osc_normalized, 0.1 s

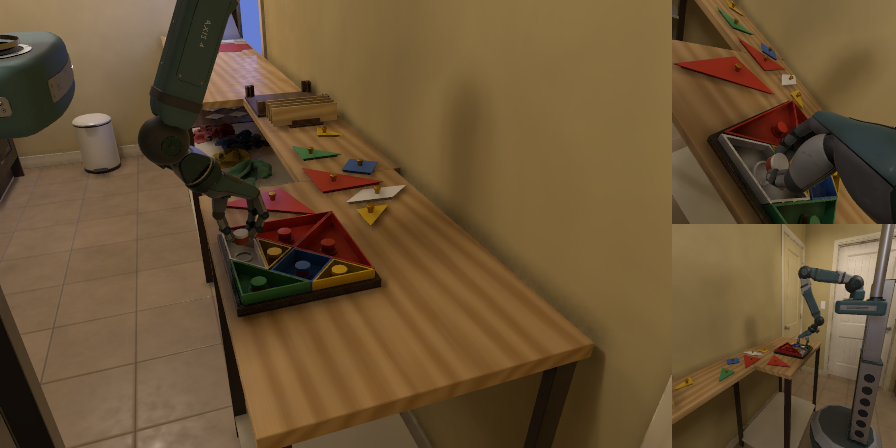R 370 97 69, 0 0 -100, 97 25 0, 22, tips 15 27 124, 21 64 126, 4 64 125. Base. Camera 266 -731 532, 29 83 -48, 94 -34 -1

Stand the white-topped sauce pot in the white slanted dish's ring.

[-0.004, -0.001, -0.016, 0.000, 0.000, 0.000, 0.85, 0.000, 0.000, 0.000, 0.000, 0.000, 0.000, 0.000, 0.000, 0.000, 0.000, 0.000, 0.000]
